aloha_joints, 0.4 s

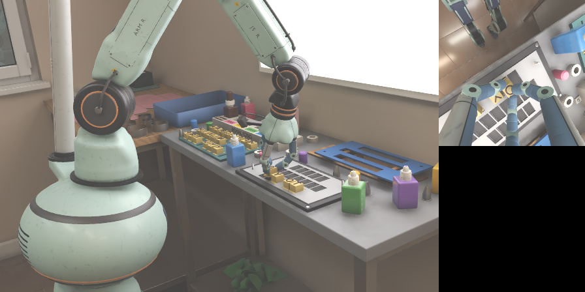R joints 30 22 120 28 47 -80, 329 -121 47, -5 34 -94, 89 45 12, 16, tips 0 -20 147, 7 4 141, -17 10 146. Torso joints 259. Base. Camera -303 -1029 471, 45 84 -31, 86 -50 -9
[0.518, 0.376, 2.102, 0.490, 0.816, -1.397, 0.11, 0.000, -0.020, 0.147, 0.007, 0.004, 0.141, -0.017, 0.010, 0.146, 0.259, 0.000, 0.000, 0.000]

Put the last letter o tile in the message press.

[0.511, 0.380, 2.100, 0.474, 0.809, -1.372, 0.00, 0.000, -0.011, 0.143, 0.007, 0.004, 0.142, -0.010, -0.001, 0.141, 0.259, 0.000, 0.000, 0.000]
